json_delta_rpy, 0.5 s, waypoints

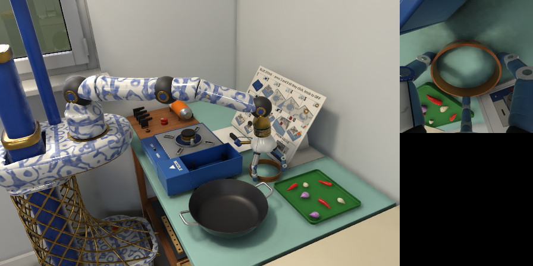R 629 -383 19, 9 -6 -99, 90 44 5, 114, tips 0 -66 147, 56 32 147, -56 33 147. Base. Camera 54 -1198 738, 32 81 -50, 92 -39 -5

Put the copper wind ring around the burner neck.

{"arm": {"position": {"x": -3.2, "y": 3.7, "z": 39.8}, "grip": 0.69, "thumb": {"thumb_x": 0.0, "thumb_y": 15.4, "thumb_z": 0.9}, "index": {"index_x": -20.4, "index_y": -11.5, "index_z": 0.5}, "middle": {"middle_x": 20.6, "middle_y": -11.7, "middle_z": 0.9}}, "base": {"forward": 0.1, "left": 0.0, "turn_left": 0.0}}
